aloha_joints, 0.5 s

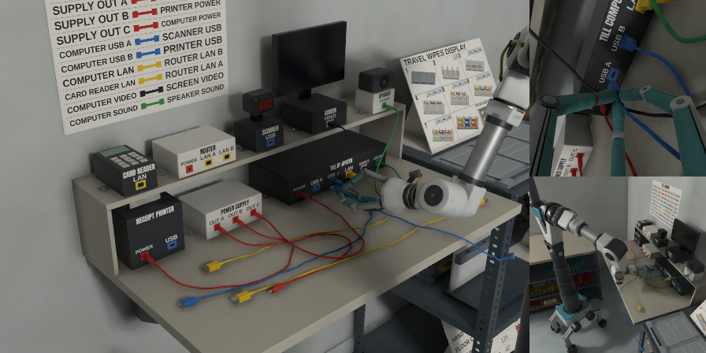R joints 42 79 -113 99 -48 -68 -19, 473 -558 897, 86 -41 -30, -20 26 -94, 4, tips 0 -8 200, 8 4 201, -7 5 201. Torso joints 483. Base. Camera 107 860 1621, 35 -84 -42, -93 -38 -1
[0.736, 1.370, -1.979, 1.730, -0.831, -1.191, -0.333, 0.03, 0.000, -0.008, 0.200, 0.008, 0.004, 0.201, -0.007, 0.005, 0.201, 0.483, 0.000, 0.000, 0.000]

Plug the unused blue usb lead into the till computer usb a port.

[0.738, 1.320, -1.963, 1.630, -0.822, -1.138, -0.300, 0.00, 0.000, -0.003, 0.199, -0.002, -0.002, 0.197, -0.001, 0.001, 0.199, 0.483, 0.000, 0.000, 0.000]
